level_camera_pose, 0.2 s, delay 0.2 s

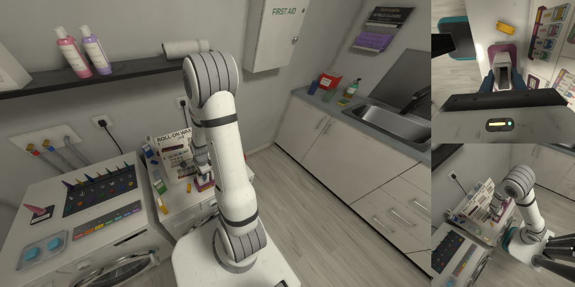R -70 683 433, 0 100 1, -49 0 87, 37. Base. Camera 787, 0 71 70, 100 0 0
R482671358500600501451500587037 B500500500

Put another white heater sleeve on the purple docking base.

R482671358500600501451499587050
